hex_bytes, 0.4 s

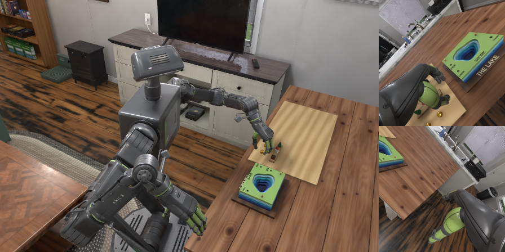R 0 743 548, -1 100 0, 96 1 -27, 96, tips 15 -12 123, 21 106 124, 4 106 125, -13 107 122, -28 104 102. L 360 886 1056, 4 100 -6, -70 7 71, 39, tips 15 -20 124, 24 -74 125, 7 -74 125, -10 -40 64, -21 -39 59. Base. Camera 1829, 1 58 81, 100 -2 0

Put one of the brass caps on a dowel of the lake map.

80080080080080080000080080080080080080080080080080080080080080080031C9D283F7527F7A42967800800800800800800800800800800801811800800800800800800
